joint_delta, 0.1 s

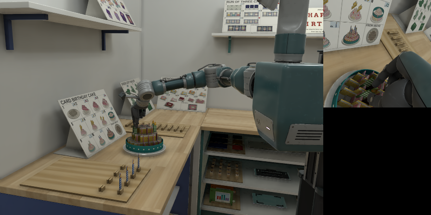R joints 84 80 -96 88 46 -74 91, 506 -582 140, 3 -7 -100, 32 -94 8, 3, tips 15 34 124, 15 61 126, 7 43 72, -10 40 64, -22 40 57. Torso joints 686. Base. Camera 395 751 504, -1 -98 -20, -100 1 2

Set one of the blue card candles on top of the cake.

R500500500500500500500501t500500500i500500500m500500502r500500501l500500501 B500500500
